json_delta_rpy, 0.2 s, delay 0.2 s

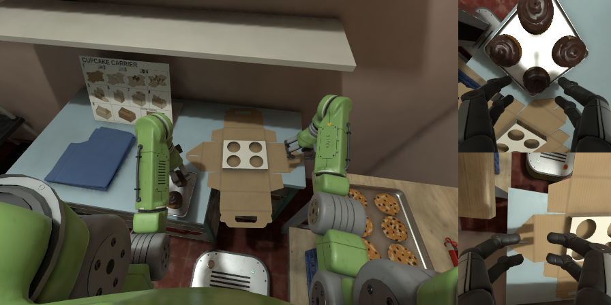R 548 -205 94, -2 14 -99, -14 98 14, 37, tips 18 -27 130, 18 26 130, -18 26 130, -18 -26 130. L 399 253 102, 0 0 -100, 69 73 0, 75, tips 18 46 147, 18 -46 146, -18 -45 147, -18 45 147. Base. Head 8 57. Camera 102 10 747, 54 8 -84, 14 -99 0

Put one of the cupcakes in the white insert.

{"right": {"grip": 0.32}, "left": {"position": {"x": 0.2, "y": 0.8, "z": -18.5}, "rotation": {"roll": 0.0, "pitch": 0.2, "yaw": 0.0}}}
